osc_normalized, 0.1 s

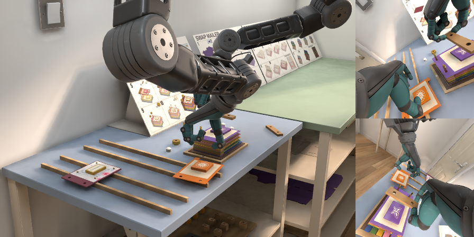R 184 -55 104, 0 0 -100, -20 98 0, 7, tips 18 31 106, 18 62 108, 7 45 63, -10 42 56. L 68 73 67, -1 -1 -100, -92 -39 1, 33, tips 15 -14 109, 15 -80 110, 6 -44 74, -10 -40 66. Base. Camera -704 787 496, 74 -60 -32, -63 -78 0

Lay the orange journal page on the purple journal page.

[-0.020, 0.090, -0.006, -0.001, -0.001, 0.026, 1.00, 0.000, 0.000, 0.000, 0.000, 0.000, 0.000, 0.000, 0.000, 0.000, 0.000, 0.000, 0.000, -0.014, 0.023, -0.057, 0.000, 0.000, 0.000, 0.31, 0.000, 0.000, 0.000, 0.000, 0.000, 0.000, 0.000, 0.000, 0.000, 0.000, 0.000, 0.000, 0.000, 0.000, 0.000]
